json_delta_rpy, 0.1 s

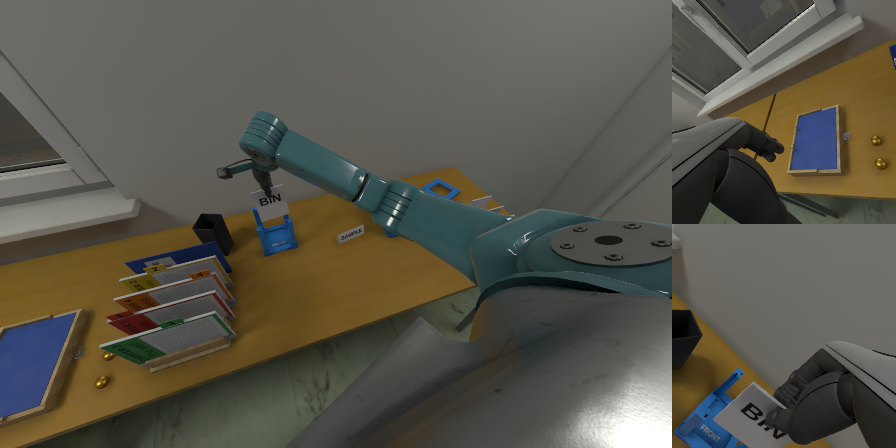R 612 -222 250, 0 0 -100, 95 -31 0, 0, tips 16 40 124, 21 51 126, 6 53 125. L 438 374 273, 0 0 -100, -95 -31 0, 96, tips 15 12 123, 21 -106 124, 4 -106 125. Base. Head -39 47. Camera 119 -50 654, 53 -43 -73, -63 -78 0

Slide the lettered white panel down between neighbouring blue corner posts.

{"right": {"position": {"x": 0.8, "y": 0.3, "z": -3.0}, "rotation": {"roll": 0.2, "pitch": -1.4, "yaw": -0.5}}}
